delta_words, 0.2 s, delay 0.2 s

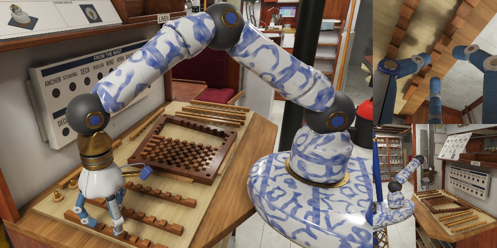R -177 430 424, 0 100 0, -40 0 -92, 42, tips 0 -15 147, 31 18 147, -31 18 147. Base. Camera 487, -1 43 90, 100 2 0

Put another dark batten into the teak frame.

R down 17 away 1 open 1i500500500m500500500 B500500500
